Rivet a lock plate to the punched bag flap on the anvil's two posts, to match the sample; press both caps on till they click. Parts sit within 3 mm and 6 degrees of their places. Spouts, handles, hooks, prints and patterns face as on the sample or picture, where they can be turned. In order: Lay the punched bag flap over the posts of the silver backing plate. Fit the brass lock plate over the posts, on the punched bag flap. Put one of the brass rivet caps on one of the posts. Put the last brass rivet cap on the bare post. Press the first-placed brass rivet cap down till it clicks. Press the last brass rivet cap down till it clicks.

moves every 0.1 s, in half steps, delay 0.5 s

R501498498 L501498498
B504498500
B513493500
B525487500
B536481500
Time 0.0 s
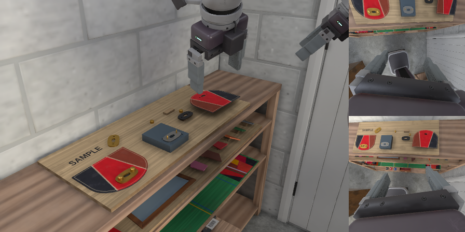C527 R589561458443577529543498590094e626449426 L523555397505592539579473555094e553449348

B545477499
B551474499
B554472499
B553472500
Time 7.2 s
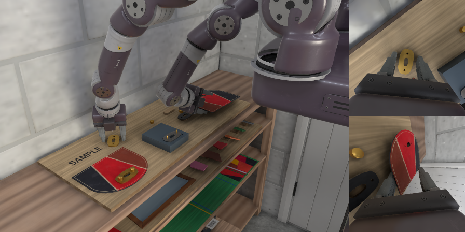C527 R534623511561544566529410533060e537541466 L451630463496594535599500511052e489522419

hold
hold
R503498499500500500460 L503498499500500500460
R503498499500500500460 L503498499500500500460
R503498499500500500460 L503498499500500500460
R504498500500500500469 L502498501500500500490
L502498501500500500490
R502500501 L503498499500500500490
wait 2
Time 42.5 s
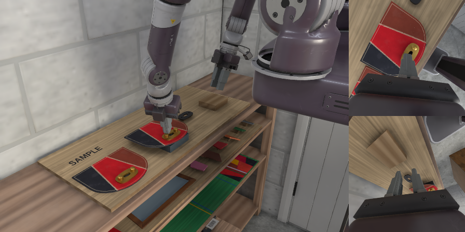C527 R541610513472595482549498413027e574493498 L495618455511593534595501469000e511502414

L502528501
L502530501
hold
L502520501
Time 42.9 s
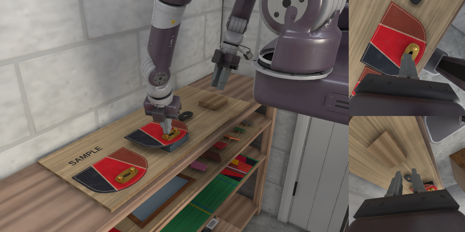C527 R541610513472594482549498413027e574493498 L495618455510593535595501469000e511503415

L501502498
L501496496
hold
hold
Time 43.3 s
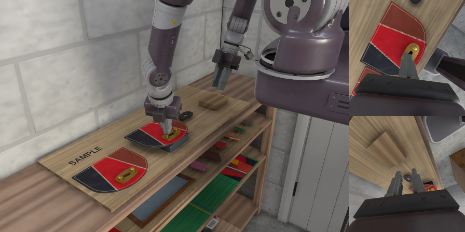C527 R542610513472594483549498413027e574493498 L495619455510593535595502469000e511503415

hold
L501492498500500500540
L500484496500500500540
L499470485500500500538
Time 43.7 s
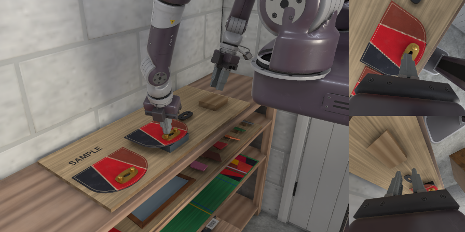C527 R541610514473595482549498413027e574493498 L495618455511593534595501469000e511503415

L502456473
L503440456
L506430443
L507430441
